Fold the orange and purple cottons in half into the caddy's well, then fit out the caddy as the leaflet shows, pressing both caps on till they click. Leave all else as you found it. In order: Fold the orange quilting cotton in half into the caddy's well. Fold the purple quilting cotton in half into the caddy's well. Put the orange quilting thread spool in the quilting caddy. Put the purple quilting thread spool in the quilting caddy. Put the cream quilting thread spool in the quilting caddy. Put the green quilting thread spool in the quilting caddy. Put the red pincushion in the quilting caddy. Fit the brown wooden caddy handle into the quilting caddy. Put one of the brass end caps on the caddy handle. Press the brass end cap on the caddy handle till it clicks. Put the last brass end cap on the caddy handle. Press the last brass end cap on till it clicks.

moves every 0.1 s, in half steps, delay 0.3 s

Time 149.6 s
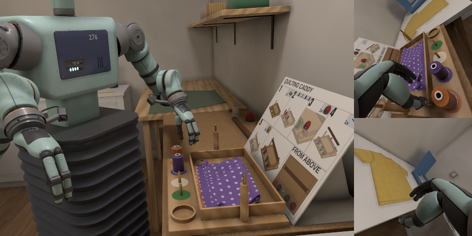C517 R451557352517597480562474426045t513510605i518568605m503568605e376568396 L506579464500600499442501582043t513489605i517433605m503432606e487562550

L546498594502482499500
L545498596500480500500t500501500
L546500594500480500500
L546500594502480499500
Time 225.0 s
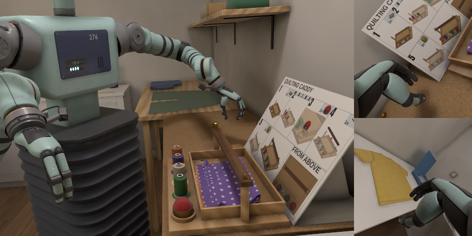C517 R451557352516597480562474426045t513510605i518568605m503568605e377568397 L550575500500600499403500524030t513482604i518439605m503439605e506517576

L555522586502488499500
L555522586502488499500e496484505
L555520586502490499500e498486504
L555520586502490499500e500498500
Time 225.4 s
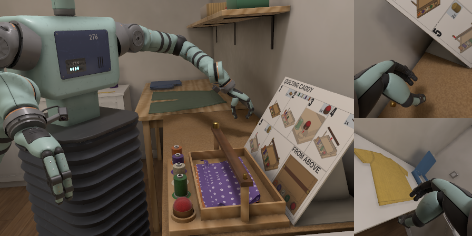C517 R451556352516597480562474426045t513510605i518568605m503568605e377568397 L563581519500600499401500514031t512483604i518439605m503439605e502510581

L557520585502492499500
L556518583502494499500
L552518581502494499500
L544516570500494497500
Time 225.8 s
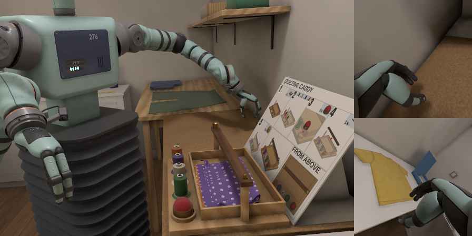C517 R451556352516596480562474426045t513510605i518568605m503568605e377568397 L576586539499600500400500506031t512483604i518439605m504438605e502507582

L533512550
L519506531
L505500511
L498496501
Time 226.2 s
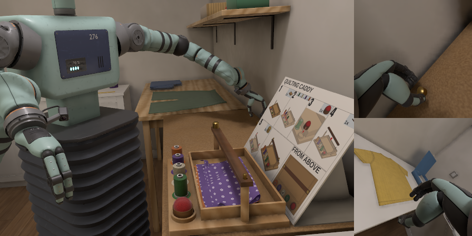C517 R451556352516597480562474426045t513510605i518568605m503568605e376568397 L587591555500600500400500502031t512483604i518439605m504438605e504510580

hold
hold
hold
hold
L498494497
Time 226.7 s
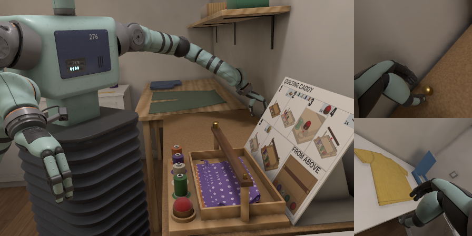C517 R451556352516597480562474426045t513510605i518568605m503568605e376568397 L589592558501600500400501502031t512483604i518439605m504438605e505512579

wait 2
L497496500
hold
L497498500
L500516497
L504534495
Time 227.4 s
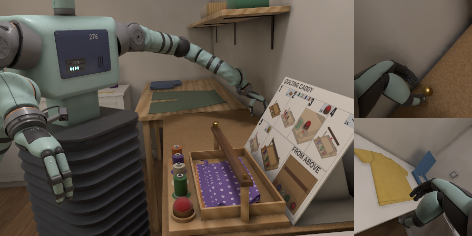C517 R451556352516597480562474426045t513510605i518568605m503568605e376568397 L589592557501600500400501502031t512483604i518439605m504438605e505512579

L502540496
L499536498501500502500
L497520500
hold
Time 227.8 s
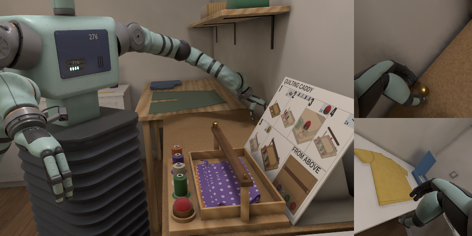C517 R451556352516597480562474426045t513510605i518568605m503568605e376568397 L590598557500600500400500502031t512483604i518439605m504438605e505518577

hold
Lt500497500i500501500m500502500
Lt500495500i500503500m500505500
Lt500495500
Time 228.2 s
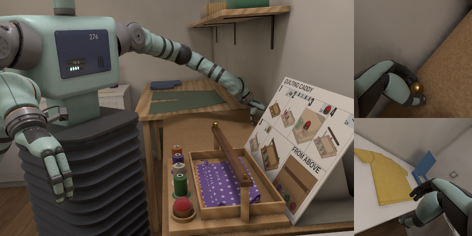C517 R451556352516597480562474426045t513510605i518568605m503568605e376568397 L590602557500600500400500502031t512483604i518439605m504438605e506520575

Lt500495500i500503500m500505500
Lt500496500i500503500m500505500
L497496500t500496500i500503500m500505500
Lt500496500i500503501m500505500
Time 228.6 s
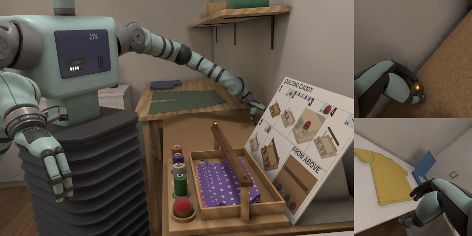C517 R451556352516597480562474426045t513510605i518568605m503568605e376568397 L590602557500600500400500502022t513477604i518442605m504443605e506520575

Lt500501500i500503501m499500500
Li500504500
Li500506500
Lt500495499i499503499m500502499
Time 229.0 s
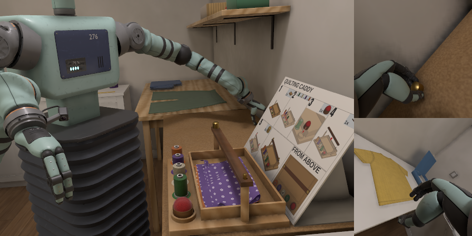C517 R451556352516597480562474426045t513510605i518568605m503568605e376568397 L590602557500600500400500502017t513476605i518444605m504446606e506520575

Lt501490498i499504499m501504499
Li499502499m501503499
Lt501492498i500503499
Lt501491498i500505498
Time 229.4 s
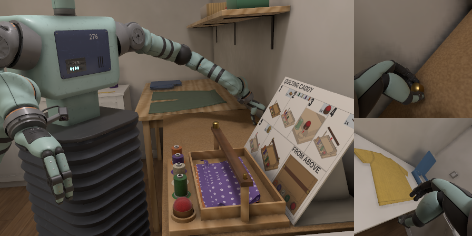C517 R451556352516597480562474426045t513510605i518568605m503568605e376568397 L590602557500600500400500502016t512476605i518447606m503447605e506520575

Lt501491497i500506498m500503499
hold
L496492498
L488480489499504498500t501491498
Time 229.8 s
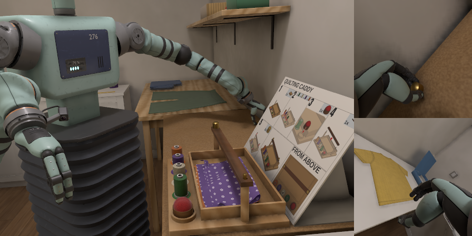C517 R451556352516597480562474426045t513510605i518568605m503568605e376568397 L590602557500600500400500502015t513475605i518447605m504447605e506520575

L474466477499508498500
L456460455500514500500
L440460432501520502500
L437462417498522501500t501489497i499507498m500504498
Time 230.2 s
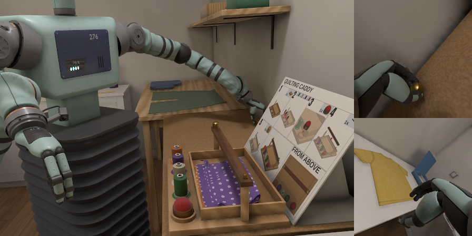C517 R451556352516597480562474426045t513510605i518568605m503568605e376568397 L587598554500600500400500505015t513475604i518447605m504447605e504517578

L440466410498524501500t502488497
L443468408498522501500t502487496i499508497m500505498
L446468406500522500500
L451468405500522500500
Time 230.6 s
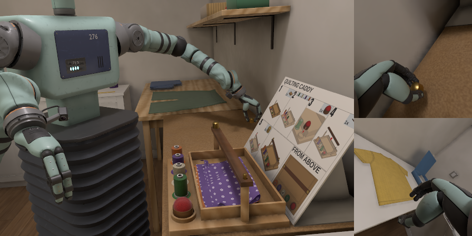C517 R451556352516596480562474426045t513510605i518568605m503568605e376568397 L575591538500600500402500521015t513475604i518447605m503447605e501510582

L452468404498522501500i500508498
L456470402498520501500
L457470400498518501500
L459472399498518501500
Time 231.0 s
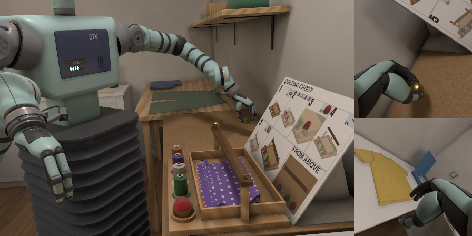C517 R451556352516597480562474426045t513510605i518568605m503568605e376568397 L564585517500600500407500536014t513474604i517447605m503447605e503511581

L461474398500518500500t500488497
L463474399500518500500
L465472398498516501500
L468474398498516501500
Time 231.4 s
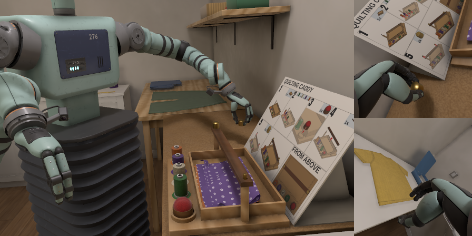C517 R451556352516597480562474426045t513510605i518568605m503568605e376568397 L555579495500600500413500549014t513474604i518447605m503447605e508519574

L470474397500516500500
L471476396500514500500
L472476397500514500500
L474476396499514498500t501490497i500507498m500504499
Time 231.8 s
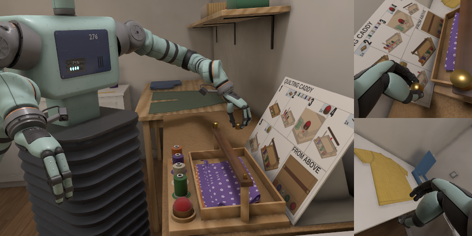C517 R451556352516597480562474426045t513510605i518568605m503568605e376568397 L549575475500600500419500558014t512474605i518447605m503447605e513526564

L476478395497512500500t501491497i500506498m500503499
L477478397498512501500t501490497m500504499
L478478396500512500500t502488497i499507498
L480478394499510498500t502488496
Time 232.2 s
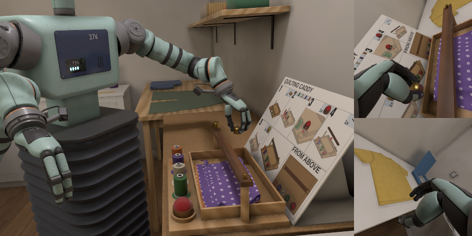C517 R451556352516597480562474426045t513510605i518568605m503568605e376568397 L543571452500600501425500566015t512474605i518447605m503447605e521533544

L481480396497510500500m501505498
L484480397498510501500i499508497
L486480395498508501500
L487482394499508498500
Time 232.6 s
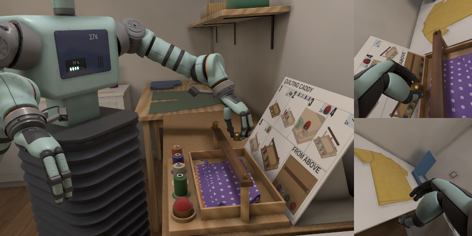C517 R451557352516597480562474426045t513510605i518568605m503568605e376568397 L538566426500600501432499573014t513474604i518446605m503447605e524534516

L488482396499508498500
L489484400497506500500
L493488410497504500500
L497490433497504500500
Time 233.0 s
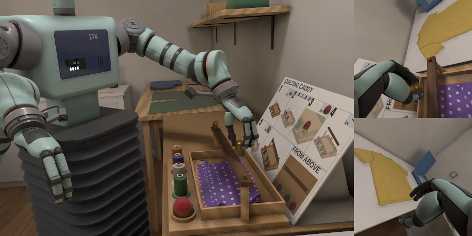C517 R451557352516597480562474426045t513510605i518568605m503568605e376568397 L535563402500600501436499577014t513474604i518447605m504447605e521530493

L499494460
L500500483
L500502497t500490497i500506498m500504498
Lt500492498i500505499
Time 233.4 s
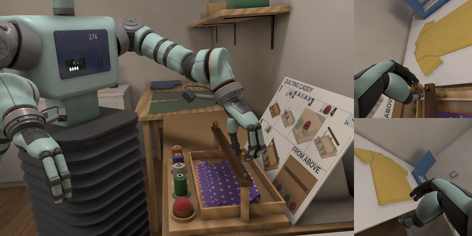C517 R451557352516597480562474426045t513510605i518568605m503568605e376568397 L534561387499600501439499579014t513474604i518447605m504447605e516525480

hold
Lm500503499
hold
hold
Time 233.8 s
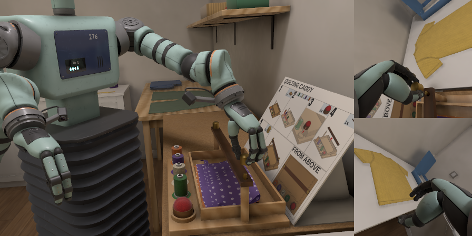C517 R451557352517597480562474426045t513510605i518568605m503568605e376568397 L534562385500600500439500579015t513475604i518447605m503448605e515525478

hold
L502496506
L503498508
hold
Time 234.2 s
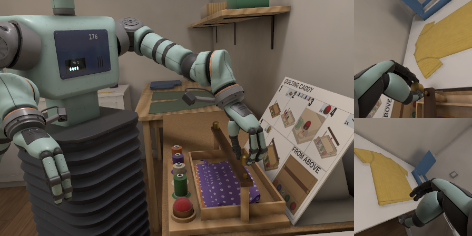C517 R451557352516597480562474426045t513510605i518568605m503568605e376568397 L534562385500600500439500579015t513475604i518447605m503447605e515525478

hold
L497504502499500498500
L495514503
L495518503499500498500
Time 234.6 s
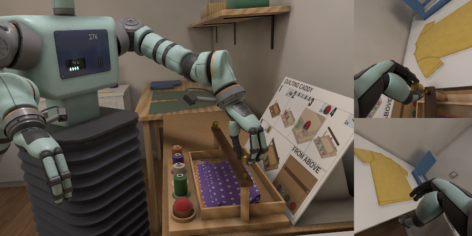C517 R451557352516597480562474426045t513510605i518568605m503568605e376568397 L534562386500600500439500579015t513475604i518447605m503447605e515525479

L498518504
L498516504
L498514504
L500514503
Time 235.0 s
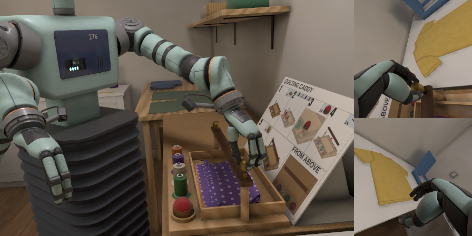C517 R451557352516597480562474426045t513510605i518568605m503568605e376568397 L534566386501600499439501579015t513475604i518447605m503447605e515527479

L500514503
hold
hold
hold
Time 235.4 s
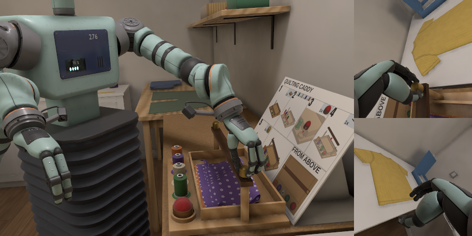C517 R451557352517597480562474426045t513510605i518568605m503568605e376568397 L534570386501600499439501579015t513475604i518447605m503447605e514528479

Lt500496499i500503499m500502499
Lt500501500i500501500m500501500
Li500499500m500499500
L500498503t500502500i500498500m500498500
Lt500502500i500498500m500497500
Lt500503500i500497500m500497500
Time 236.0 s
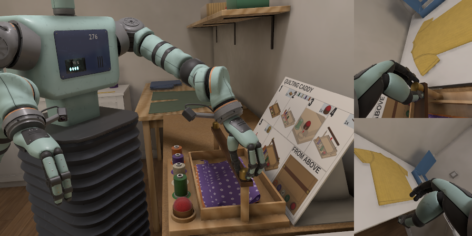C517 R451557352517597480562474426045t513510605i518568605m503568605e376568397 L534571386501600499439501579017t513476604i518446606m503447605e514529479

Lt500504500i500496500m500496500
hold
Li499498500m500497500
hold
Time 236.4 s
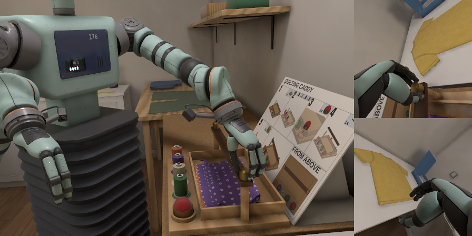C517 R451557352517597480562474426045t513510605i518568605m503568605e376568397 L534571386501600499439501579023t512479604i518443606m503443605e513529479

L500486503
L500466503
L507462495
L520476483
L522494482
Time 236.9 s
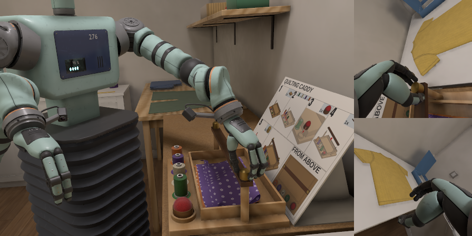C517 R451557352516597480562474426045t513510605i518568605m503568605e376568397 L534569386501600499439501579028t512481604i518441606m503440605e514528479

L512506489
L505512497
L501512502
L501518504
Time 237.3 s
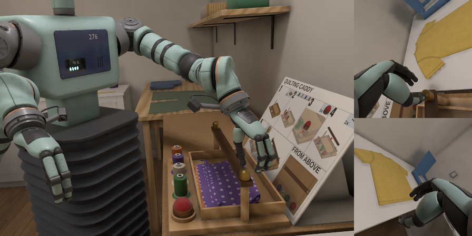C517 R451557352516597480562474426045t513510605i518568605m503568605e376568397 L537566382500600500439501579028t512481604i518441606m503440605e513524475

L502524503
L504526502t501499501
L504528502
L504526502
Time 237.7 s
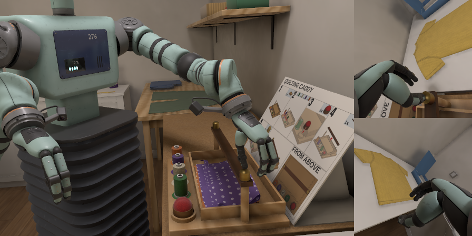C517 R451556352517596480562474426045t513510605i518568605m503568605e376568397 L537567382500600499439501579028t512481604i518441606m503440605e512524474

L504518502
L502506503t502501501i500499500e510504510
L497492507t502502501
L489488515t502504501i500498500m500499500
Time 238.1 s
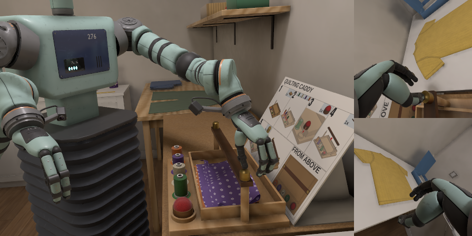C517 R450556352517596479562474426045t513510605i518568605m503568605e376568397 L537567382500600500439500579026t512480604i518441606m503440605e512524474

L477494523
L476510524t500502500
L486526515t499500499
L496526505
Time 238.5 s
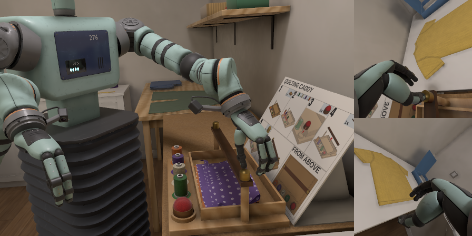C517 R452557351516597480562474426045t513510605i518568605m503568605e377568397 L536566384500600500438500579030t514482605i518439606m503440605e515526478

L501512502
L501502502
hold
Lt500495500i500506500m500505500
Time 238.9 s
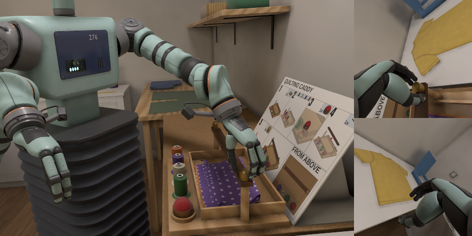C517 R451556352517596480562474426045t513510605i518568605m503568605e377568397 L533570386501600499438501579031t513483605i518439606m503439605e514529479

hold
Li500506500m500505500
Lt500496500i500506500m500505500
Lt500496500i500501500m500505500
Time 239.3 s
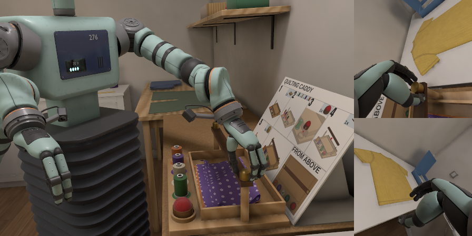C517 R451557352517597480562474426045t513510605i518568605m503568605e377568397 L534571386501600499439501579029t513482604i518440606m503440605e514529479

Lm500505500
Lt499496500m501500500
Lt500497499i500506499m501501499
Lt500494498i500509498m500503498
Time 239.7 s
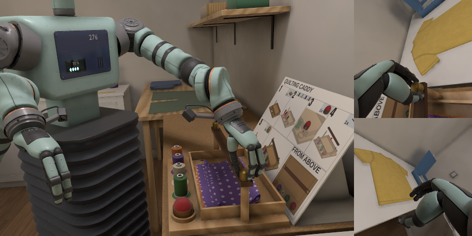C517 R451557352516597480562474426045t513510605i518568605m503568605e377568397 L534571386501600499439501579017t513476604i518445606m503447606e514529479

Lt501494498i500509498m500505498
Lt501493498
L498494504t501492498i499508498
Lt501490497i499509497
L498492504
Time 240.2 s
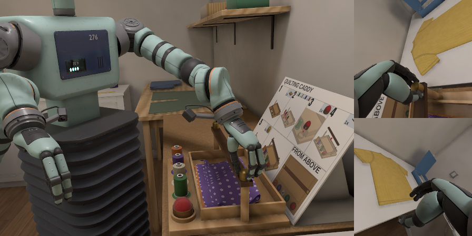C517 R451557352516597480562474426045t513510605i518568605m503568605e377568397 L534571386501600499438501579015t513475604i518447606m503448605e514529479

hold
Lm500504498
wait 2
Lt500495499i500505499m500502500
Lt500501500i500501500m501500500
Li500499500m500499500
Lt500502500i500499500m500498500
Lt500502500i500498500m500498500
L500496503t500503500i500498500m500497500
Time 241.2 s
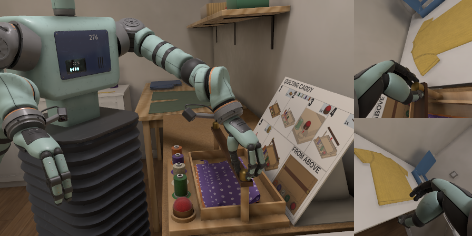C517 R451557352516597480562474426045t513510605i518568605m503568605e376568397 L534571386501600499439501579017t513475604i518446606m503446606e514529480

Lt500501500i500498499m500498499
Lt500501500i500497499m500498499
Lt500501500i500498500m500499500
Li500499500
L500488503t500504500i500498500m500497500
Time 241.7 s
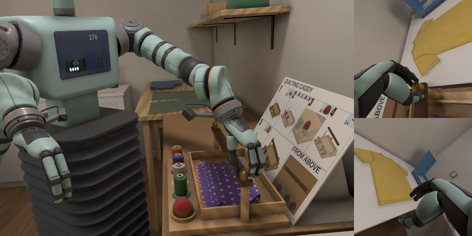C517 R451557352517597480562474426045t513510605i518568605m503568605e377568397 L534570386501600499439501579022t513478604i518443606m503443605e514529479

L500472503
L492462506t500505500i499496500m500495500
L478466510
L466472514t500505500i500496500m500495500
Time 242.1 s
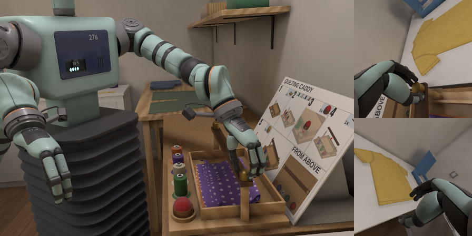C517 R451557352516597480562474426045t513510605i518568605m503568605e377568397 L534570386501600499439501579025t513479604i518441606m503442605e514528479

L460478516i500497500
L458482517t500505500i500496500m500496500
L458484517t500504500i500496500m500496500
L457484518t500504500i500496500m500496500
